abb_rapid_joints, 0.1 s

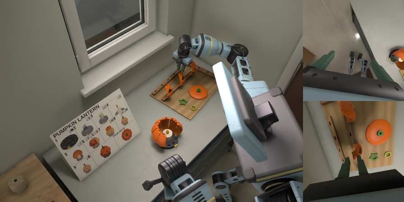R joints 121 103 -77 100 -90 100 -51, 336 -635 169, 3 -3 -100, -74 67 -5, 22. L joints 152 37 -95 96 -65 101 -119, 494 179 307, 0 0 -100, 0 -100 0, 110. Torso joints 335. Base. Camera 574 527 1262, -3 -64 -77, -100 5 -1
T_ROB_R: MoveAbsJ [120.9,102.9,-77.2,99.8,-89.5,99.5,-50.7], vmax, fine, tool0;
T_ROB_R: g_MoveTo 21.7;
T_ROB_L: MoveAbsJ [151.9,36.8,-94.6,96.1,-64.6,100.6,-119.2], vmax, fine, tool0;
T_ROB_L: g_MoveTo 110.0;
Set_torso [334.5];
Set_base [0.0,0.0,0.0];

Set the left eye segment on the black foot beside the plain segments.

T_ROB_R: MoveAbsJ [120.7,103.1,-77.5,99.9,-89.5,98.9,-50.6], vmax, fine, tool0;
